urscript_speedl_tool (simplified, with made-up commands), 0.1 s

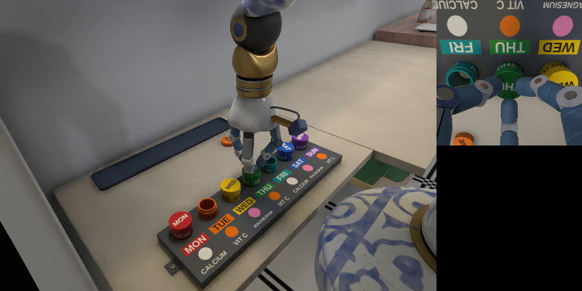R 50 326 421, 0 100 1, -97 0 -23, 16, tips 0 -16 146, 14 8 146, -13 8 146. Base. Camera 395, -3 56 83, 100 5 0

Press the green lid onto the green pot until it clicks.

speedl(in_tool([-0.001, 0.000, 0.011, 0.00, 0.00, 0.00]), a=5)
rq_move(238)
set_thumb([0.000, -0.026, -0.015])
set_index([0.015, 0.008, -0.020])
set_middle([-0.004, -0.004, -0.020])
set_base([0.000, 0.000, 0.00])
